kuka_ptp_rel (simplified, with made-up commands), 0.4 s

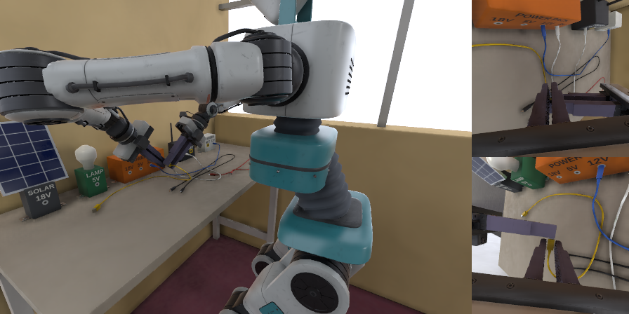R joints 87 33 -106 105 -94 28 75, 465 57 89, 17 69 -70, 0 -71 -70, 17. L joints 83 45 -99 91 -55 48 27, 496 65 90, 0 -71 -71, -1 -71 71, 6. Torso joints 298. Base. Camera -94 585 352, 46 -84 -30, -87 -48 2

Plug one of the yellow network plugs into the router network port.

R: GRIP(0.0)
L: GRIP(20.6)
